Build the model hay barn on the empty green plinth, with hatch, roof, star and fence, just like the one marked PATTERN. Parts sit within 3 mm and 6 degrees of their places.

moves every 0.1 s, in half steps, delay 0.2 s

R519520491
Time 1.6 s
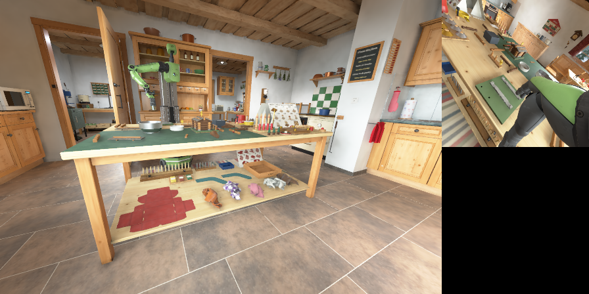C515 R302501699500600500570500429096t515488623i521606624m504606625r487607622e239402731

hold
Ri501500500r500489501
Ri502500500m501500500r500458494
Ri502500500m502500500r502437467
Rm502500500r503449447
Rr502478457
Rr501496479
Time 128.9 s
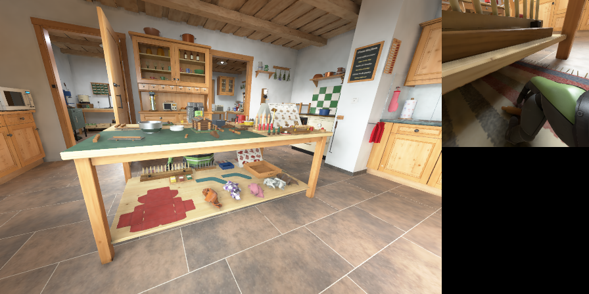C515 R334743690544581462436500423018t517524606i517570607m506543574r490541566e332659782

R503514488t500507498i501494498m500500497r500500497
R503514493t500507498i501493498r500500497
R504514495t501506499i501495499m500500497r500500497
R503514497t500496502i499503502m500500502r500500502
Rr500501504
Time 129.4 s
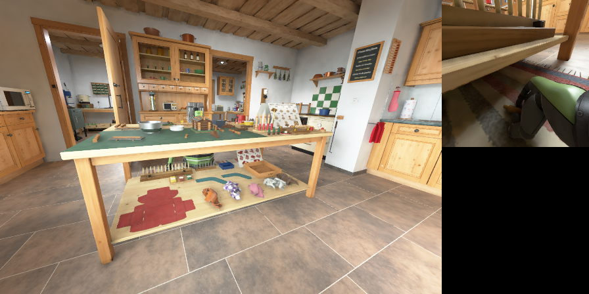C515 R334743688543582462435498424007t517531604i518563605m507544571r490540562e334660781

Rm500500502r500501505
Rm500500503r500500504
Rr500500505
hold
R500512500501500498500r500502504
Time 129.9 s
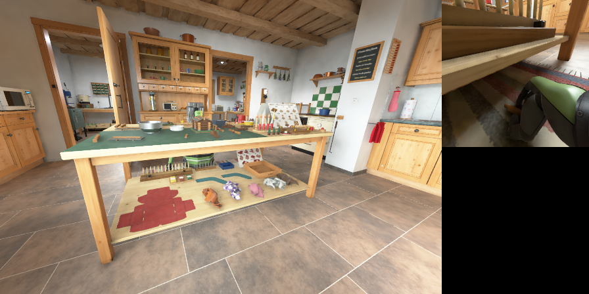C515 R334743688543582462435498424014t517527606i517567607m507543574r490539565e334660781

R499510497503500503500t500498501
R498508495506500507500r501502502
R497508497507500510500
R497510497508500512500r500501500
R498512495509500513500t499499502r500500498
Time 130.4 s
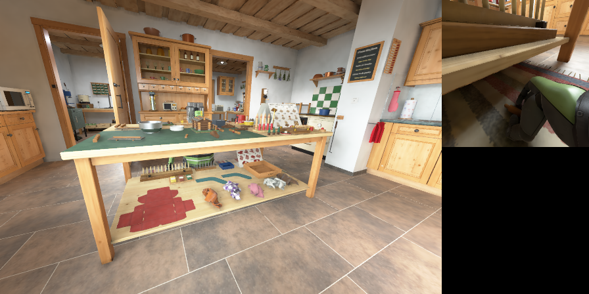C515 R334744688539585464435498424014t518526606i517567607m507543574r490541569e334660781

R498514495508500512500r500499497
R496514494506500507500t498498502r500499498
hold
Rt497497503
hold
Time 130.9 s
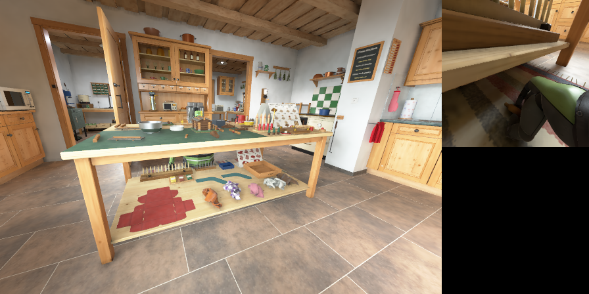C515 R334744688532589468435496424013t519527605i517567607m507543574r490540566e334660781

hold
Rt496497503
hold
R497512492t496496504
R497510492500500500500
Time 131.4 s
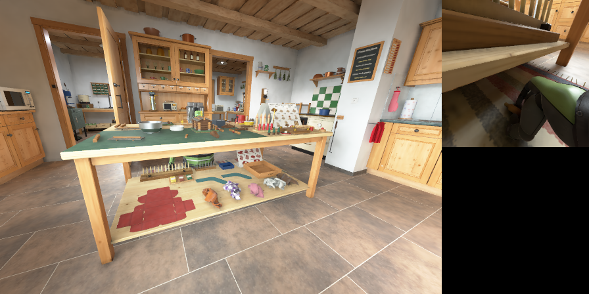C515 R334744688532589468435496424013t518528605i517567607m507543574r490540566e334660781

R497510492t496495504
Rt499501502i500495500
Rt501502501
Rt501503500
Ri501495500
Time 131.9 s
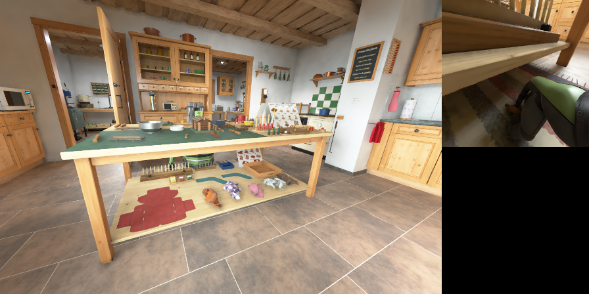C515 R335743688532589468436496424010t517529606i518564608m507543574r490540566e334660781

Rt500502501i501495500
Rt499497501i500495500
Rt499497501i500495500
Rt499501500i500499499r500500499
Rt500504500i501498498m500500497r500500497
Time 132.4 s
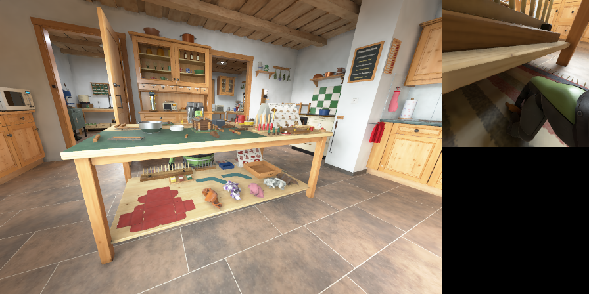C515 R335744688532589468436496424006t518530605i518558608m507543574r490540566e334660781

Rt500505500
Rt500504500i501496499m500500497r500500497
Ri500495498m500500497r500500497
Rm500500497r500500497
Rm500500497r500500497
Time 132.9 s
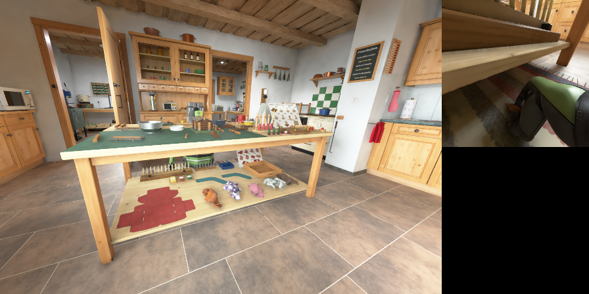C515 R335744688532589468436496424003t519533605i519558608m507544571r490540563e335660780

Rt499502499m500500497r500500497
hold
R495506498m500500497r500501497
R494504499
R494502499
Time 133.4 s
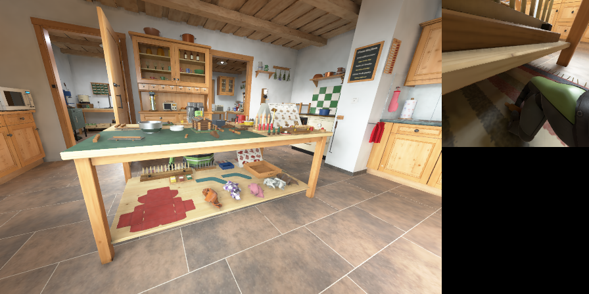C515 R335744688532589468436496424003t519534605i518558608m507544566r490541558e335660780

R495498502m500501498r499501499
R495496502t499501499i501496498r499502499
R491496505t499499500i500497499m500501500r500501501
R489496510503500499500m500500503r500500502
R486492518i500498499r500499503
